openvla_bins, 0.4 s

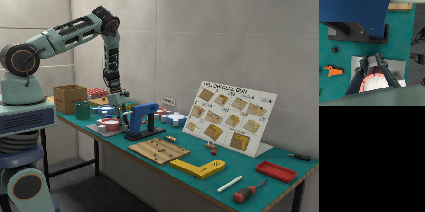R -180 106 1458, 23 96 13, -47 22 -86, 26. Base. Camera 520, 2 -97 -26

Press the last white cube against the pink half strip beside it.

117 126 138 128 128 128 45 128 128 128
